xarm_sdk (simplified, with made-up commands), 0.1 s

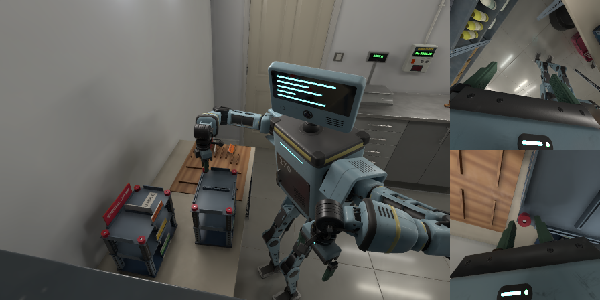R 450 -230 273, 0 0 -100, -1 100 0, 39. L 286 392 317, 0 0 -100, 0 -100 0, 110. Base. Camera 694 671 1032, -30 -76 -58, -93 37 0
right.set_servo_cartesian([449.7, -230.3, 273.5, 179.8, 0.1, -179.6])
right.set_gripper_position(301)
left.set_servo_cartesian([286.3, 391.7, 317.0, -179.9, -0.1, 0.1])
left.set_gripper_position(850)
base.move(0.0, 0.0, 0.0)

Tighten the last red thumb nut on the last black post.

right.set_servo_cartesian([449.4, -230.3, 262.5, 179.9, 0.3, -178.6])
left.set_servo_cartesian([286.3, 391.7, 317.1, -179.9, -0.1, 0.1])
